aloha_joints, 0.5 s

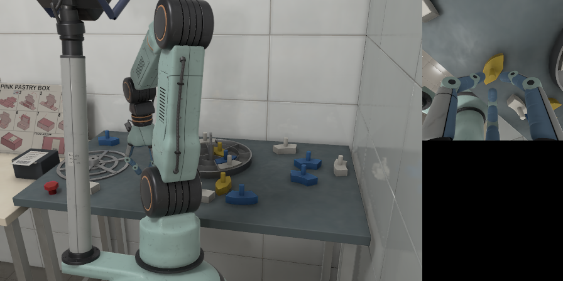R joints -40 -16 138 -10 50 112, 191 158 78, 0 0 -100, 40 -92 0, 31, tips 0 -24 146, 20 12 147, -20 12 146. Torso joints 153. Base. Camera -802 -294 600, 90 23 -37, 23 -97 -2
[-0.699, -0.285, 2.407, -0.169, 0.873, 1.958, 0.22, 0.000, -0.024, 0.146, 0.020, 0.012, 0.147, -0.020, 0.012, 0.146, 0.153, 0.000, 0.000, 0.000]

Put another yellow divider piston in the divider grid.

[-0.686, -0.237, 2.449, -0.180, 0.781, 1.963, 0.14, 0.000, -0.018, 0.146, 0.014, 0.008, 0.146, -0.015, 0.009, 0.146, 0.153, 0.000, 0.000, 0.000]
